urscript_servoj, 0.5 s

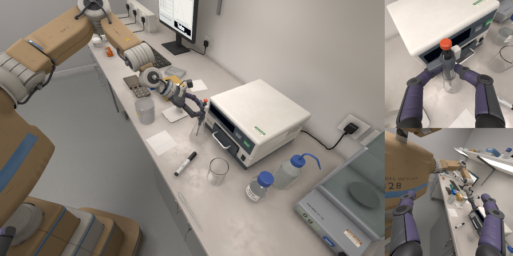R joints 92 39 -62 83 -52 73 132, 347 -92 443, -48 87 -7, 78 46 42, 126, tips 0 -74 146, 0 74 147. L joints -39 115 22 113 -31 -31 -139, 513 496 180, 76 21 -62, 20 -98 -8, 18, tips 0 17 145, 0 -18 146. Torso joints 564. Camera 569 -56 679, -10 67 -74, 97 22 6
servoj([1.5983, 0.6822, -1.0777, 1.4474, -0.9005, 1.2707, 2.3053]) # right
rq_move(0) # right
set_thumb([0.000, -0.074, 0.146]) # right
set_index([0.000, 0.074, 0.147]) # right
servoj([-0.6732, 2.0144, 0.3814, 1.9719, -0.5454, -0.5438, -2.4177]) # left
rq_move(218) # left
set_thumb([0.000, 0.017, 0.145]) # left
set_index([0.000, -0.018, 0.146]) # left
set_torso([0.564])

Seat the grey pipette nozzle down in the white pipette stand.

servoj([1.5978, 0.6826, -1.0768, 1.4484, -0.9006, 1.2702, 2.3056]) # right
servoj([-0.6094, 2.0322, 0.3890, 1.9755, -0.6134, -0.5038, -2.3791]) # left
rq_move(248) # left
set_thumb([0.000, -0.009, 0.132]) # left
set_index([0.000, 0.019, 0.125]) # left
